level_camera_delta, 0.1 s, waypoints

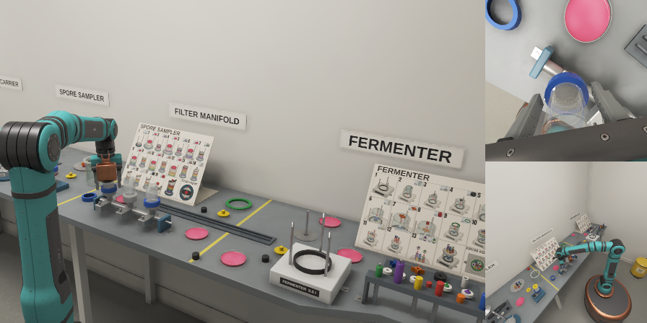R -501 633 1500, 0 100 0, 96 0 29, 70. Base. Camera 745, 1 33 94, 100 -3 0

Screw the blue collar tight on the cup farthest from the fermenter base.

R501500500500435500500 B500500500
